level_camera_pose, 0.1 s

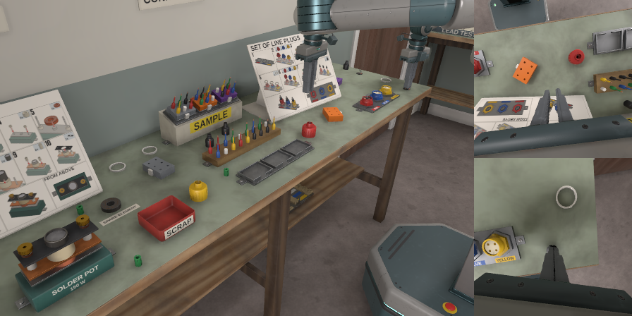R 775 625 1681, 0 100 0, 88 0 47, 1. L 265 524 1369, 0 100 0, -70 0 -72, 16. Base. Camera 651, 0 52 86, 100 0 0
R694656670500600500588500547001 L566631592500600500430500428016 B500500500

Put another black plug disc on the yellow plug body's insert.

R693647670500600500587500550000
